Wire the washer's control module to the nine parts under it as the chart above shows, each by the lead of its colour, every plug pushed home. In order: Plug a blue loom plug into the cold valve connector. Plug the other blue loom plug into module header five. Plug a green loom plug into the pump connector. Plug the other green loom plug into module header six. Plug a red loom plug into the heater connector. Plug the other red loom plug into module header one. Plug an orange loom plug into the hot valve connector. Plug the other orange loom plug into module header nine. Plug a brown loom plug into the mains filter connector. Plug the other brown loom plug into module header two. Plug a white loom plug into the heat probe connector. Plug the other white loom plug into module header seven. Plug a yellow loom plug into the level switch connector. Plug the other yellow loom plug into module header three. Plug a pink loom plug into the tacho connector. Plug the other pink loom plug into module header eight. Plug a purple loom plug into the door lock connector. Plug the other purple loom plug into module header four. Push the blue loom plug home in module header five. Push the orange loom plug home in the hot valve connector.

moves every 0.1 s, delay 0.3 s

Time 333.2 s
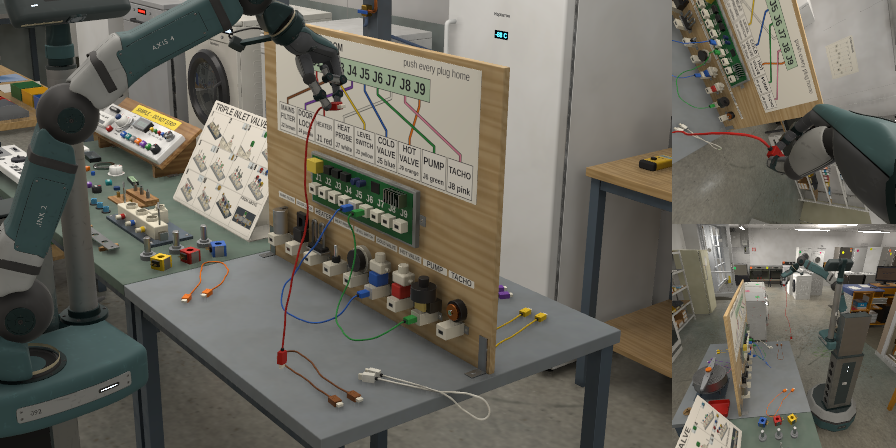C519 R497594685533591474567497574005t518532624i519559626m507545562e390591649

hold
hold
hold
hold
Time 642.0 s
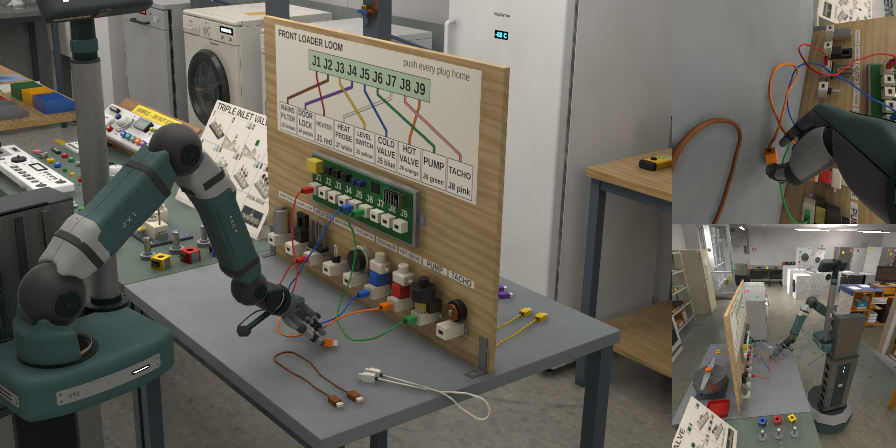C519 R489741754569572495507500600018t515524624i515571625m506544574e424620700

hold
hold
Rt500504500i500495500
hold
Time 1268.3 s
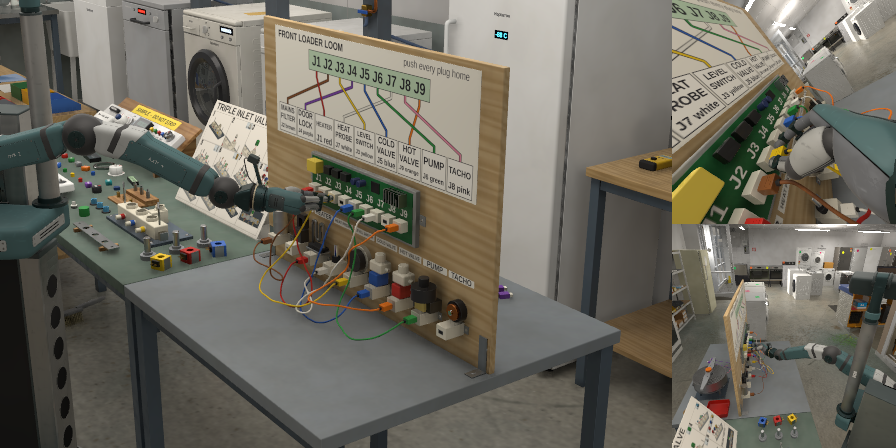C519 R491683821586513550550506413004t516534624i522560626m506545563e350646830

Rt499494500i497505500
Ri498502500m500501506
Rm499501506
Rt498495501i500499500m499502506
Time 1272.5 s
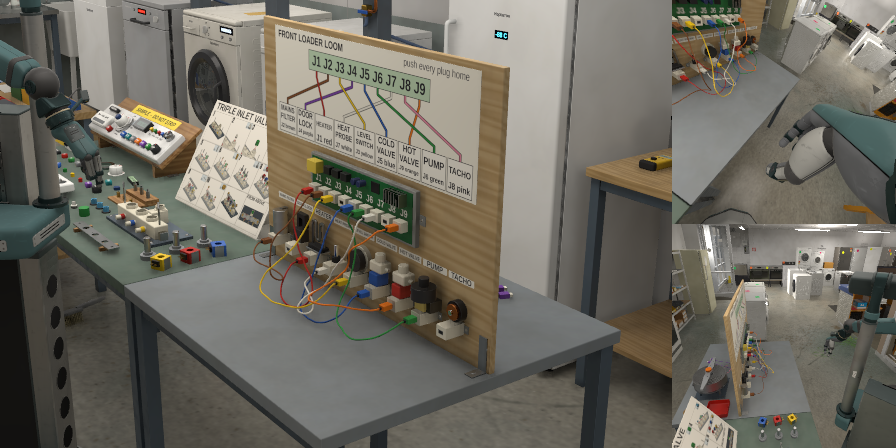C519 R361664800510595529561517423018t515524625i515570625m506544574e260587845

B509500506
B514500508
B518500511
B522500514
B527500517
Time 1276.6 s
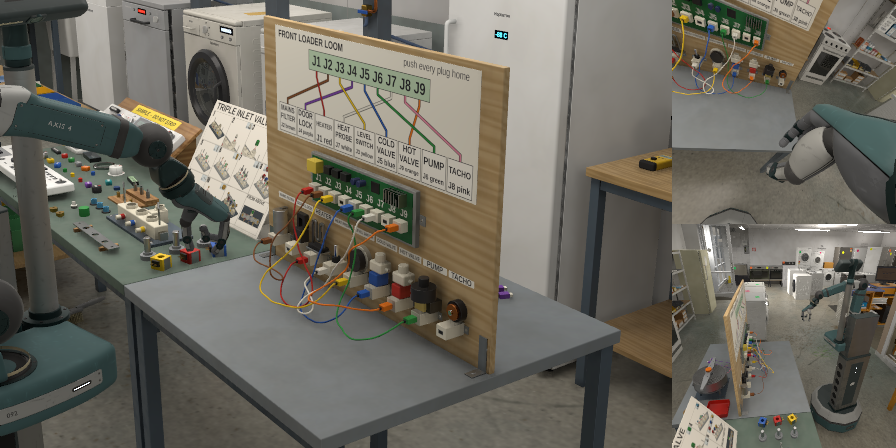C519 R438664690481595524598518510018t515524625i515570625m506544574e345587629

B536501520
B531501517
R500500500 B527501514
B523501510
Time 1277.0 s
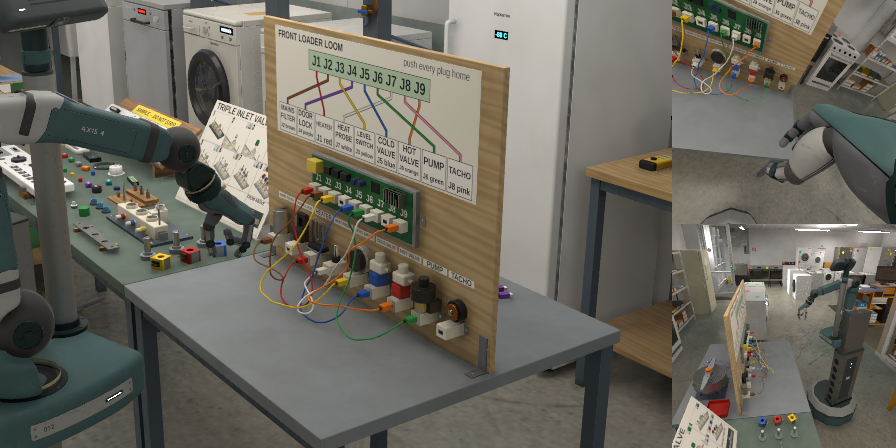C519 R447664686479595522597518517018t515524625i515570625m506544574e361587617

B518500508
B513500506
B509500505
hold
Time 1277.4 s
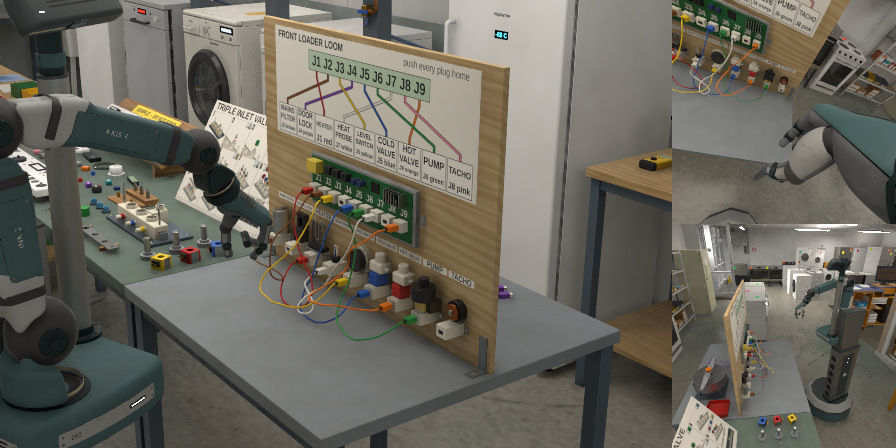C519 R455664683478595521596518523018t515524625i515570625m506544574e372587610

hold
hold
hold
hold
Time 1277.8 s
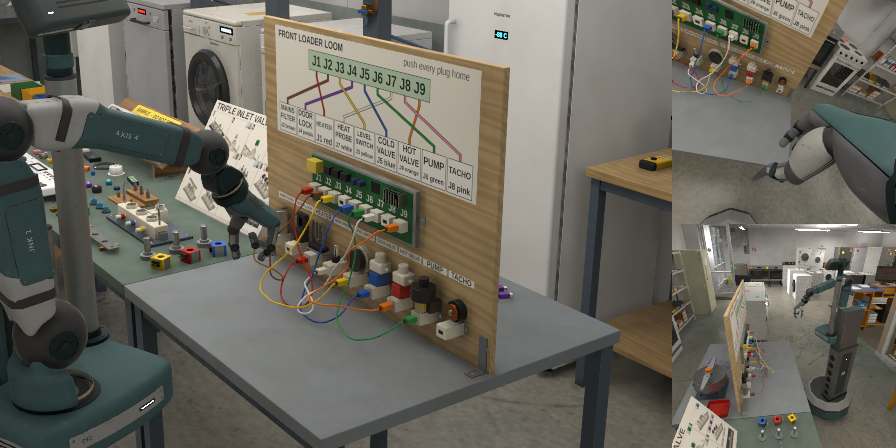C519 R458664681477595520595518524018t515524625i515570625m506544574e376587607

hold
hold
hold
hold
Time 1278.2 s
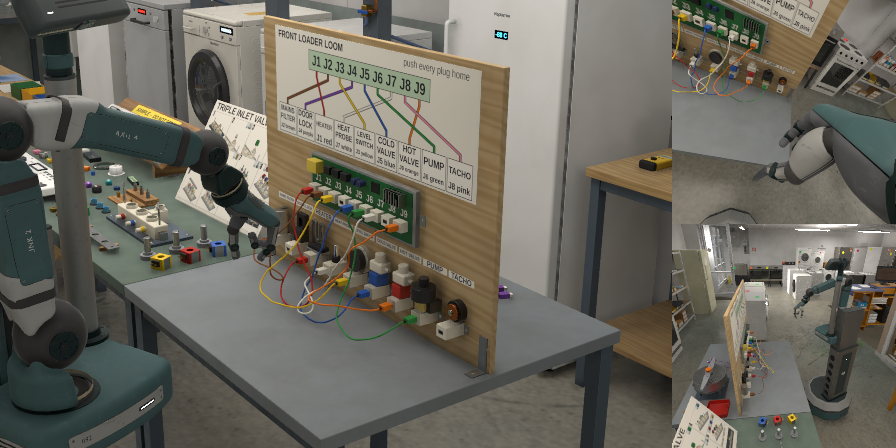C519 R458664681477595520595518524018t515524625i515570625m506544574e375587608

hold
B503500501
B508500503
B513500506
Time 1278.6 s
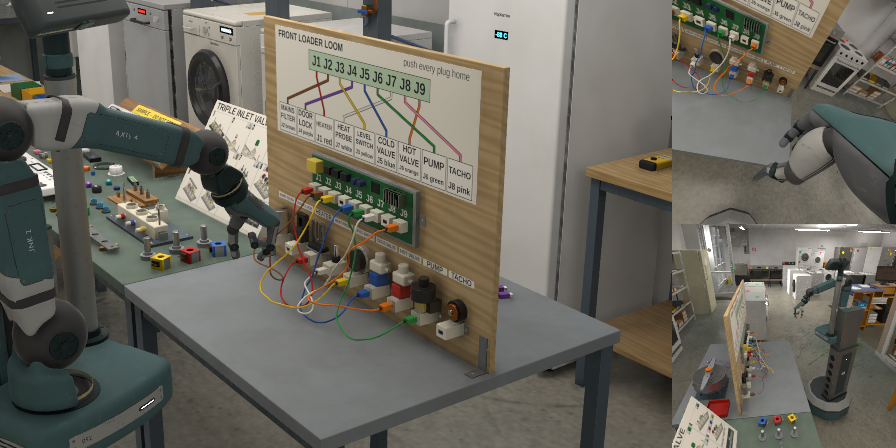C519 R458664682477595520595518524018t515524625i515570625m506544574e376587608

B519500507
B524500509
B529500511
B533500513
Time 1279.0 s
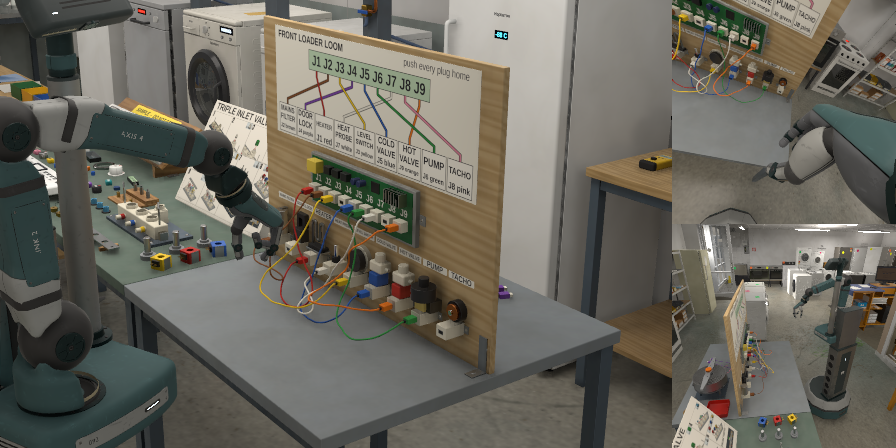C519 R460664681477595520595518526018t515524625i515570625m506544574e378587606

B537500516
B542501519
B547501522
B551501522
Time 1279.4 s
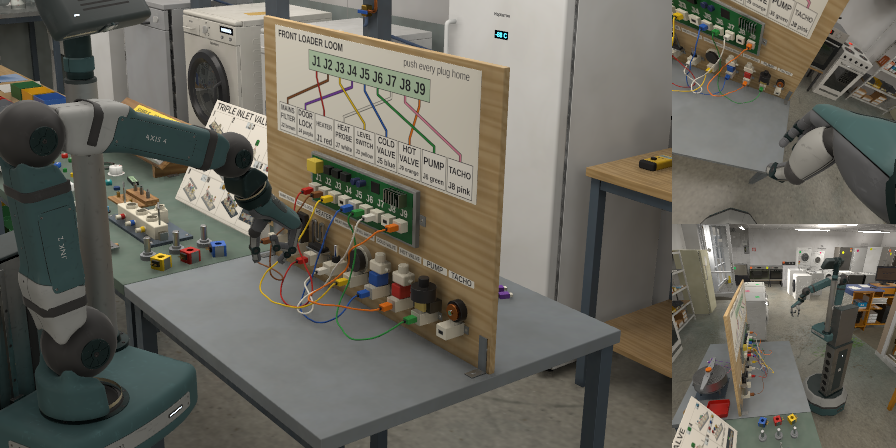C519 R469664677476595519594518529018t515524625i515570625m506544574e389587600

B554501524
B558501527
B561501529
R500500500 B564502531
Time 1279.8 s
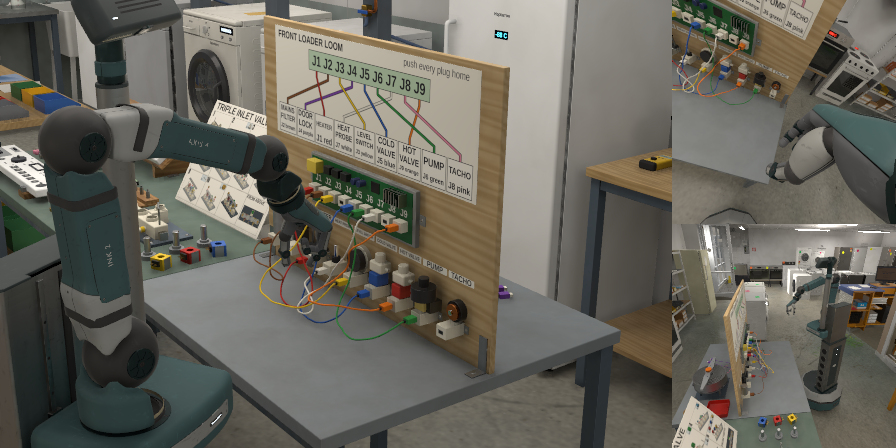C519 R483664672475595517592518536018t515524625i515570625m506544574e408587590

B567502532
B569502531
B571502532
B572502534
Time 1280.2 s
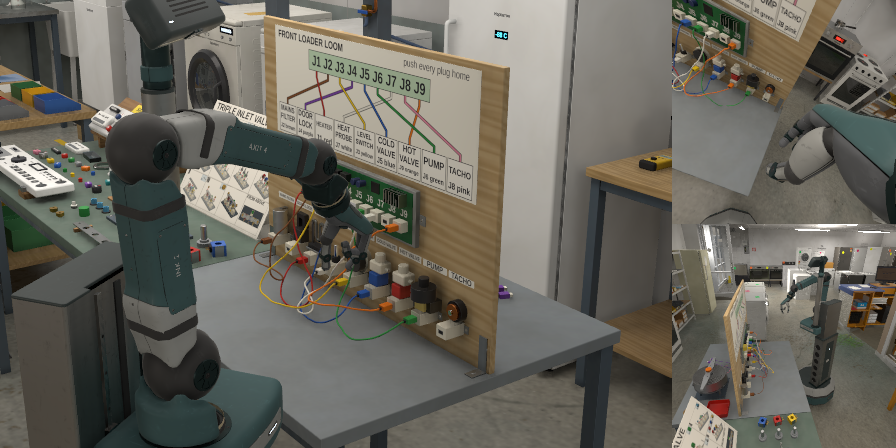C519 R499664669474595515589518543018t515524625i515570625m506544574e433587580

B573502534
B574503535
B575503535
B574503533
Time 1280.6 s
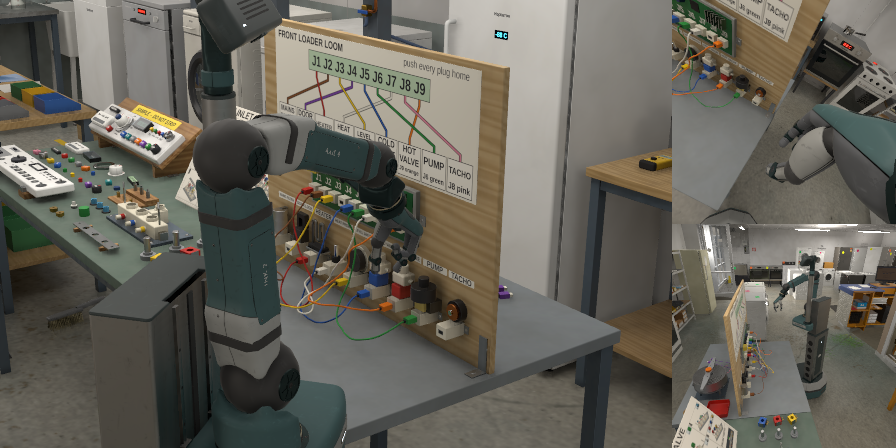C519 R523664665472595512583518552018t515524625i515570625m506544574e463587570

B573502532
B574502533
B573503534
B571503534
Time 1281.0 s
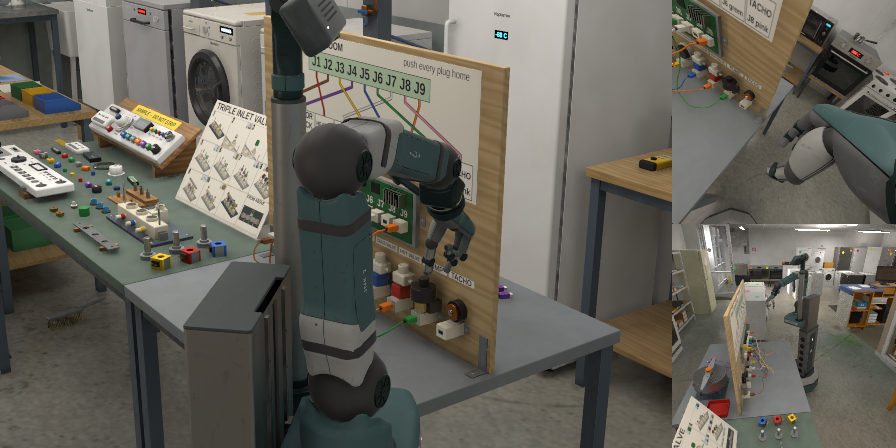C519 R545664664471595509577518561018t515524625i515570625m506544574e496587563

B569502530
B567502528
B564502530
B561502529
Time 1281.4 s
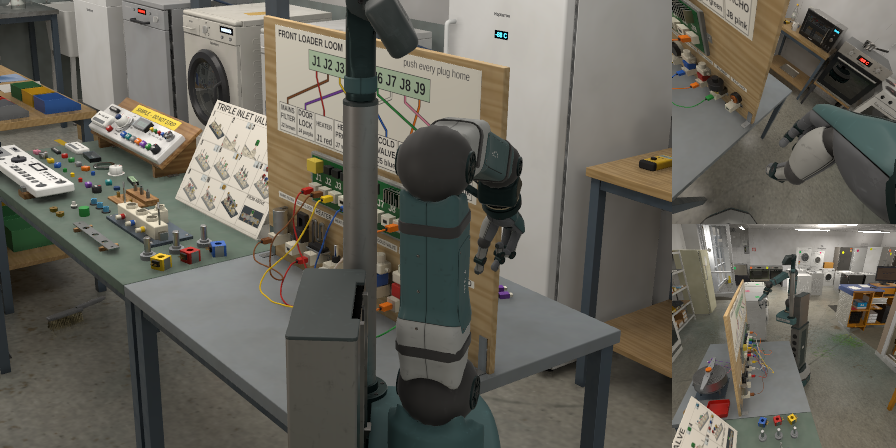C519 R567664665470595506571518569018t515524625i515570625m506544574e529587560

B558502526
B555502524
B552502522
B547501520
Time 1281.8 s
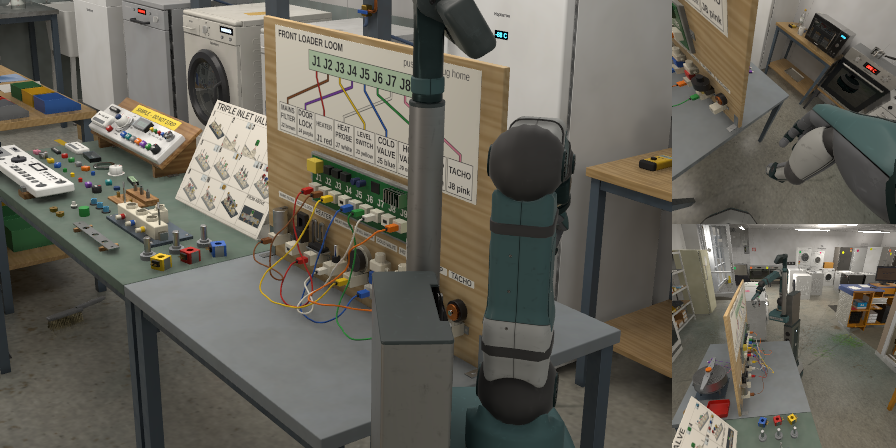C519 R586664668470595504564518575018t515524625i515570625m506544574e558587560

B542501518
B538501516
R500500500 B534501514
B529501511
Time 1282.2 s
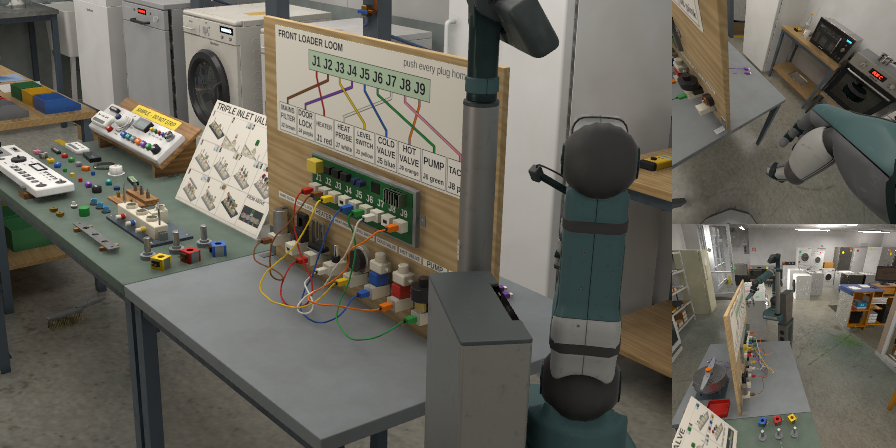C519 R599664671469595502559518579018t515524625i515570625m506544574e582587562

B524500508
B518500505
B513500505
B508500505
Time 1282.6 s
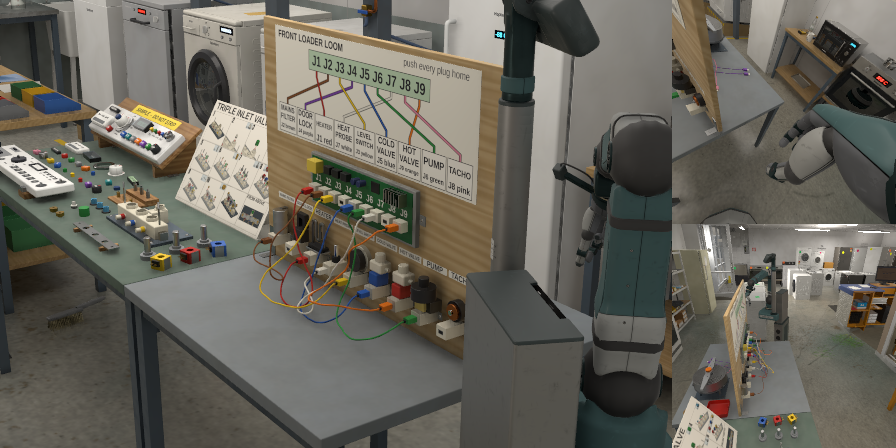C519 R610664675469595500555518582018t515524625i515570625m506544574e597587565

hold
hold
hold
hold
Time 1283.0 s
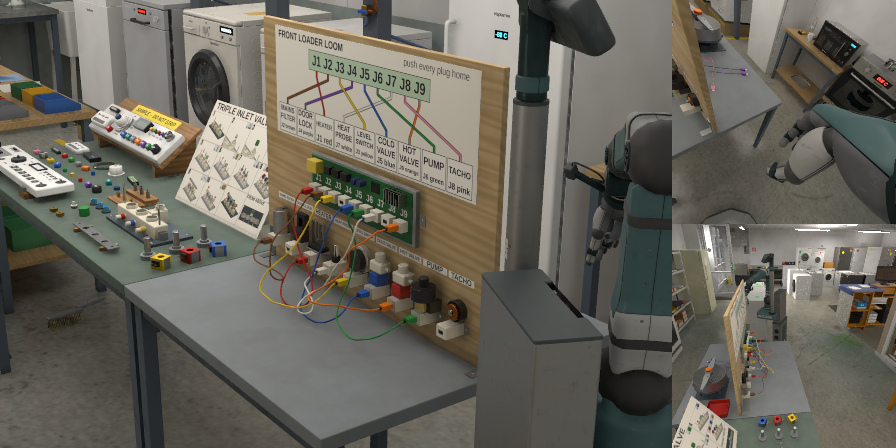C519 R614664676469595500554518582018t515524625i515570625m506544574e603587566

hold
hold
hold
B501500501
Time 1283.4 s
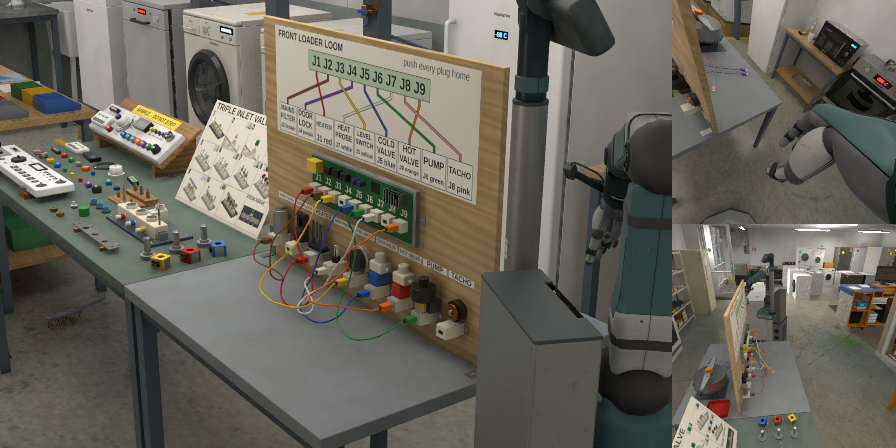C519 R614664676470595500554518582018t515524625i515570625m506544574e603587566

B504500503
B509500507
B514500511
B519500515
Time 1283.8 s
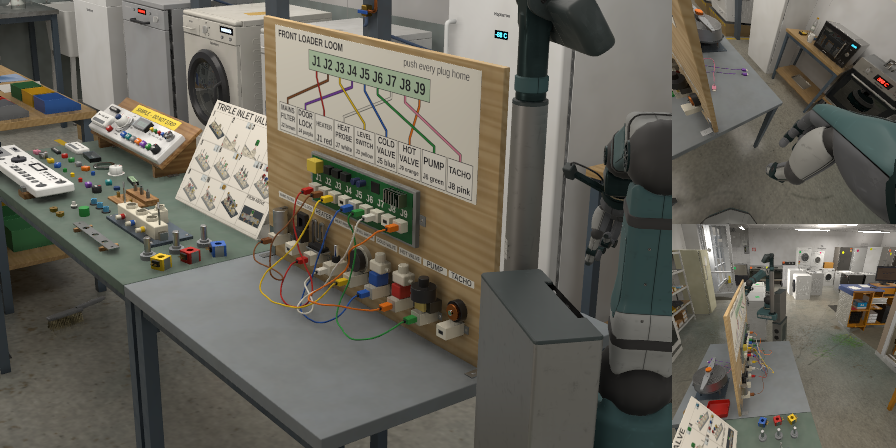C519 R614664676470595500554518583018t515524625i515570625m506544574e604587566

B524500518
B528500522
B533501526
R500500500 B537501531
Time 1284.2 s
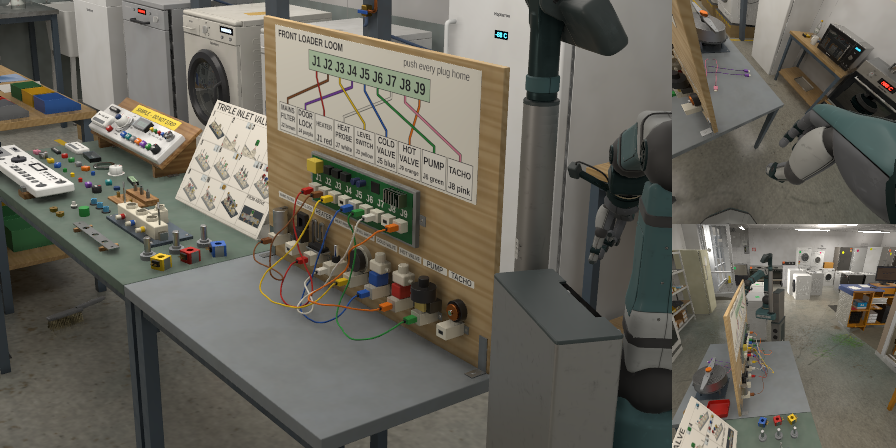C519 R616664678470595498550518585018t515524625i515570625m506544574e609587567

B541501534
B544501537
B548502542
B552502545
